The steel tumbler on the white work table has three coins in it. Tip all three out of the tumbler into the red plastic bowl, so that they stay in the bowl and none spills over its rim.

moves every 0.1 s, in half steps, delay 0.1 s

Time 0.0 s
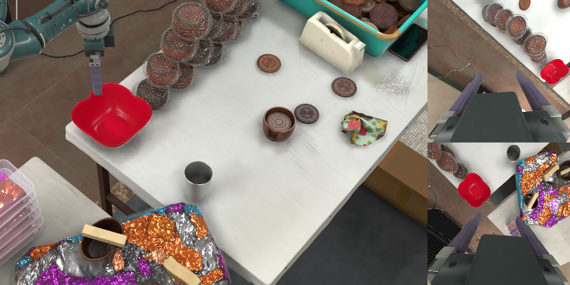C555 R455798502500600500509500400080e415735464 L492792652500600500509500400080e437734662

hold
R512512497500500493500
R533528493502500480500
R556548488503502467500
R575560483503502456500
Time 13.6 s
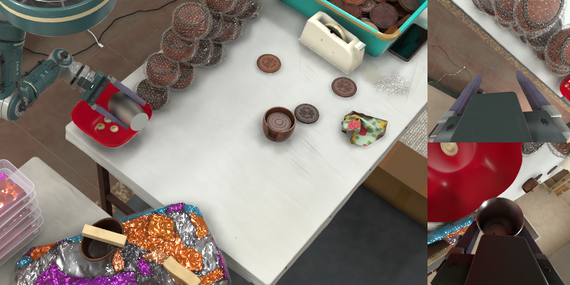C555 R475868529582549470557433547065e402821500 L492842652500600500509500400080e437784662

R550476456560534493500
R552482455560532493500
R555486456561532492500
R557490452561532492500
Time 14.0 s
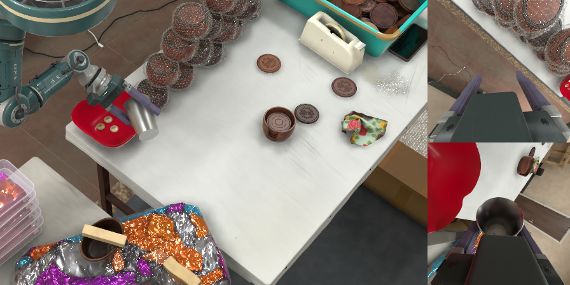C555 R485864521578557474560420501065e404819494 L492842652500600500509500400080e437784662

R557496452560532493500
R559502451560532493500
R560506452560532493500
R558512453561534492500
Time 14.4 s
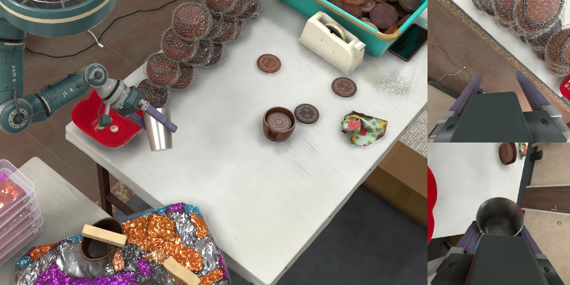C555 R496863512576563482551426456065e407817489 L492842652500600500509500400080e437784662

R556518455561532492500
R553524457561532492500
R551530458560532493500
R549538462561532495500
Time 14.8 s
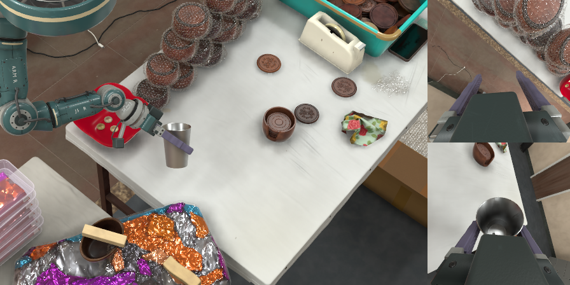C555 R508867503576564492534450420065e412817489 L492842652500600500509500400080e437784662

R547548465561532495500
R542558469560532493500
R534568476551526494500
R524576482538520497500
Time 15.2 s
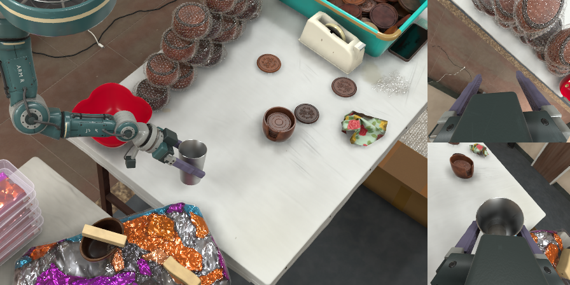C555 R518879496579561503511491401065e421816491 L492842652500600500509500400080e437784662

R515570486521512499500
R506558491
R501536497
R501520497
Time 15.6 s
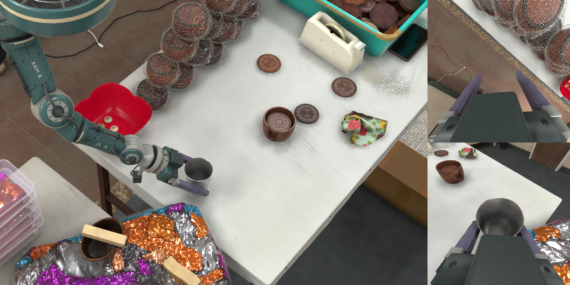C555 R520889494580560504505501400065e432815495 L492842652500600500509500400080e437784662

hold
hold
hold
R498502501500500500515
hold
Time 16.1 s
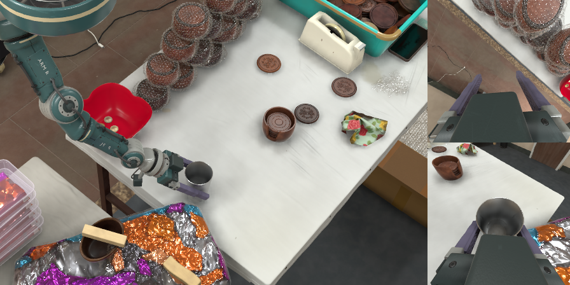C555 R520890493580560504505500400065e434814495 L492842652500600500509500400080e437784662

hold
hold
hold
hold
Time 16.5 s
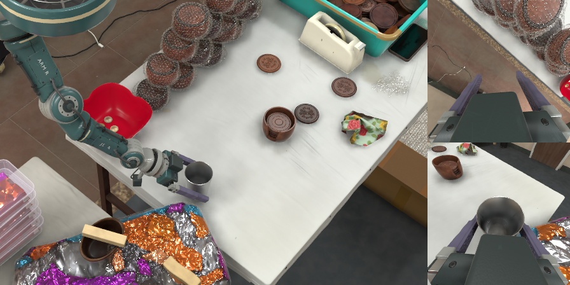C555 R520891493579561504505500400080e434814495 L492842652500600500509500400080e437784662

R496498500
R481488503
R462474500
R443456496
R431442492
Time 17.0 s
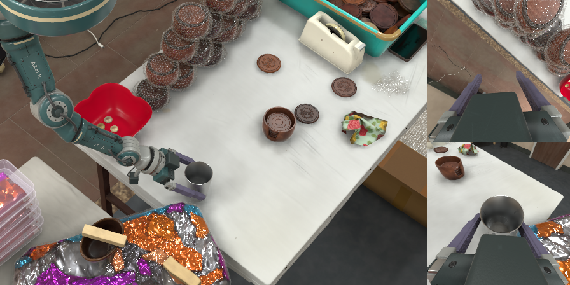C555 R515887494579561504505500400080e421817492 L492842652500600500509500400080e437784662

R424432492
R425428494
R438436497
R455452500
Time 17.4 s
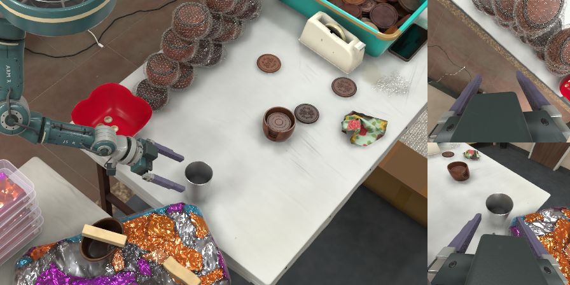C555 R501874492579561504505500400080e400815487 L492842652500600500509500400080e437784662

R477474501
R491490501
R498498501
hold
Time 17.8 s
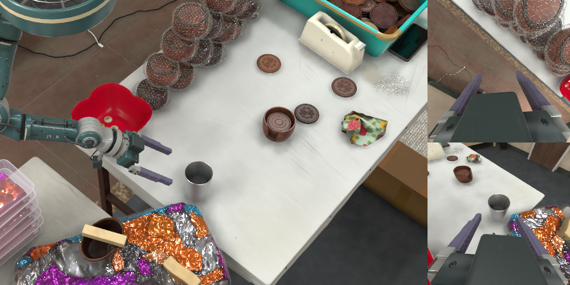C555 R496869492579561504505500400080e397813486 L492842652500600500509500400080e437784662

hold
hold
hold
hold
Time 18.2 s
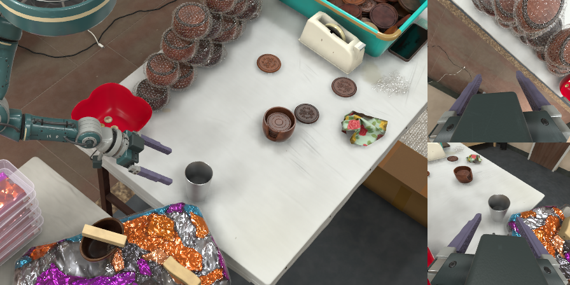C555 R496869492579561504505500400080e396813486 L492842652500600500509500400080e437784662

hold
hold
hold
hold
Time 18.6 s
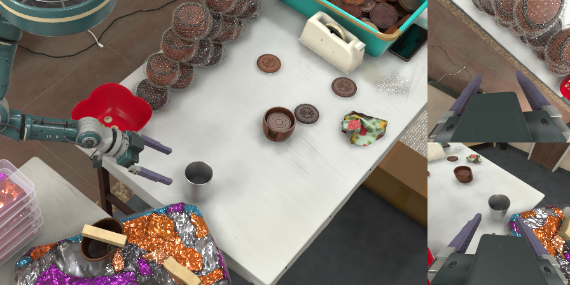C555 R496869492579561504505500400080e396813486 L492842652500600500509500400080e437784662

done
